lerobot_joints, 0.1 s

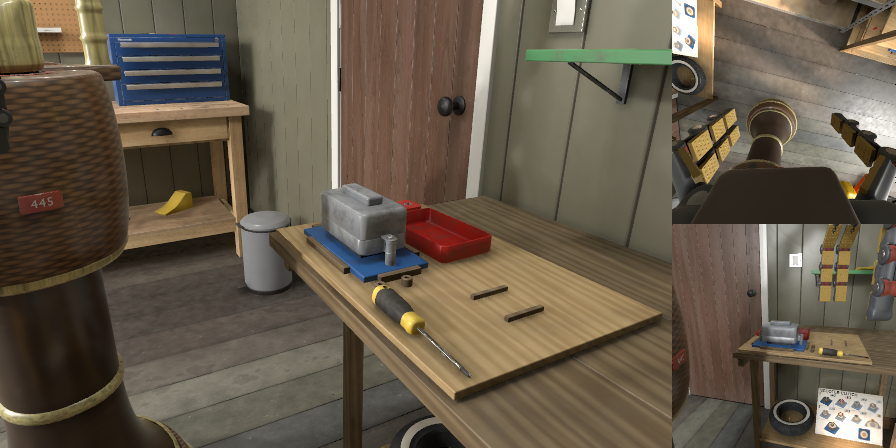R joints 18 16 24 106 0 34 -18, 516 -154 290, 0 0 -100, 0 -100 0, 132. Torso joints 396. Base. Camera 1040 -151 377, -69 64 -34, 68 74 0
{"j1.pos": 17.6, "j2.pos": 15.9, "j3.pos": 23.9, "j4.pos": 105.8, "j5.pos": 0.0, "j6.pos": 34.3, "j7.pos": -17.6, "grip.pos": 100, "t1.pos": 396.4, "forward.pos": 0.0, "left.pos": 0.0, "turn_left.pos": 0.0}

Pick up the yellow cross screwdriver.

{"j1.pos": 17.7, "j2.pos": 15.9, "j3.pos": 23.9, "j4.pos": 105.8, "j5.pos": 0.1, "j6.pos": 34.2, "j7.pos": -17.7, "grip.pos": 100, "t1.pos": 396.4, "forward.pos": 25.3, "left.pos": -23.7, "turn_left.pos": 1.8}
